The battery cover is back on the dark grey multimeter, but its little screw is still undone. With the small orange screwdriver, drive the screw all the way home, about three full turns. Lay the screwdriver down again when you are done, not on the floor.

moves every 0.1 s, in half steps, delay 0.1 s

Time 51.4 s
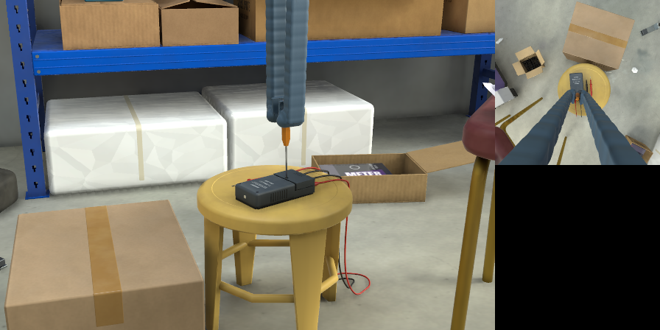C518 R514569532500600500465500594013e551381472

R501504503501582503500
R501504503501582503500
R501504503500582500500
R504504501502582501500
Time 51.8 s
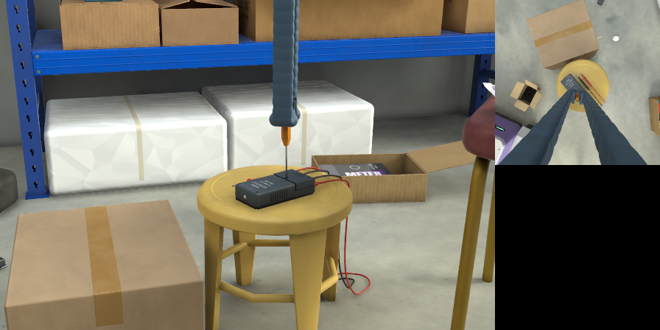C518 R514569532500600500526500597013e552381472

R504504501502580501500
R504504501502554501500
R502504501500522500500
hold
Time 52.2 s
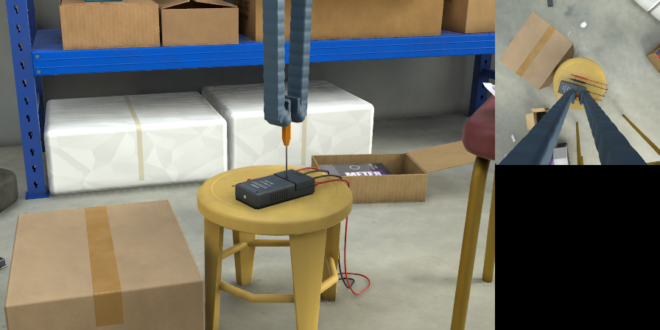C518 R515569533500600500571500570013e552381473

hold
R501494498
R501484498500494500500
R501484498500466500500
